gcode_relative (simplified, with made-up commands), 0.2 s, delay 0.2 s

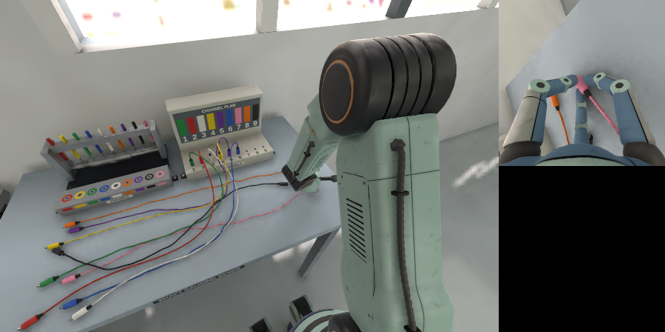R 398 -249 15, 28 -59 -76, -33 68 -65, 12, tips 0 -16 145, 12 5 145, -12 5 145. Base. Camera 47 177 631, 62 -29 -73, -42 -91 0

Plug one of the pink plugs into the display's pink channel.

G91 G1 X3.1 Y2.0 Z19.7 A2.2 B1.2 C-1.5 S0.0
M100 (thumb) 0.0 6.3 -2.5
M100 (index) -4.9 -2.9 -3.1
M100 (middle) 4.8 -2.5 -3.2
